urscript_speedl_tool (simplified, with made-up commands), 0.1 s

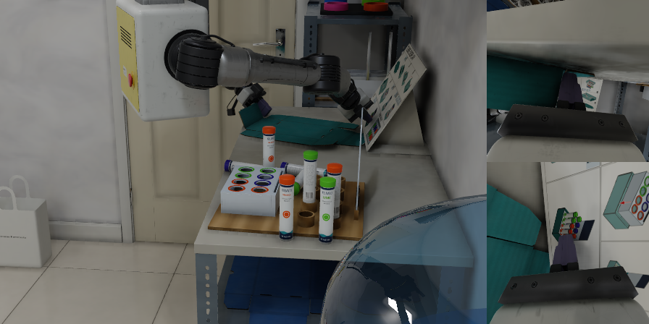R 400 607 2131, 60 65 47, 73 -69 2, 0. L 77 634 2307, 68 61 -40, 51 -1 86, 0. Base. Camera 1528, 0 34 94, 100 0 0

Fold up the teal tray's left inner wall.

right: speedl(in_tool([0.000, 0.000, 0.000, 0.00, 0.00, 0.00]), a=5)
right: rq_move(241)
left: speedl(in_tool([0.001, -0.010, 0.000, -0.02, 0.00, 0.02]), a=5)
left: rq_move(255)
set_base([0.000, 0.000, 0.00])
